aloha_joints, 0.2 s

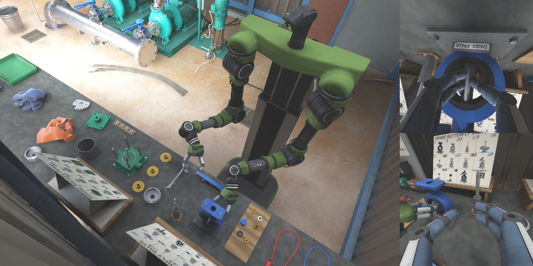R joints 22 -13 117 74 -95 26, 508 -171 1008, 83 43 -35, 47 -89 1, 32, tips 0 -25 145, 12 23 147, -12 23 147. L joints -38 -2 94 -62 -76 -29, 569 33 891, 83 -15 -54, 14 99 -6, 3, tips 0 13 144, 12 -7 146, -12 -7 147. Torso joints 674. Base. Camera 1047 241 2207, -51 -35 -79, -60 80 3
[-0.656, -0.033, 1.644, -1.081, -1.332, -0.512, 0.03, 0.000, 0.013, 0.144, 0.012, -0.007, 0.146, -0.012, -0.007, 0.147, 0.376, -0.226, 2.042, 1.300, -1.654, 0.456, 0.25, 0.000, -0.025, 0.145, 0.012, 0.023, 0.147, -0.012, 0.023, 0.147, 0.674, 0.000, 0.000, 0.000]

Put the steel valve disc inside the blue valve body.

[-0.655, -0.032, 1.640, -1.081, -1.330, -0.511, 0.07, 0.000, 0.016, 0.144, 0.012, -0.010, 0.146, -0.012, -0.010, 0.147, 0.248, -0.253, 1.977, 1.338, -1.308, 0.336, 0.25, 0.000, -0.025, 0.145, 0.012, 0.024, 0.147, -0.012, 0.024, 0.147, 0.674, 0.000, 0.000, 0.000]
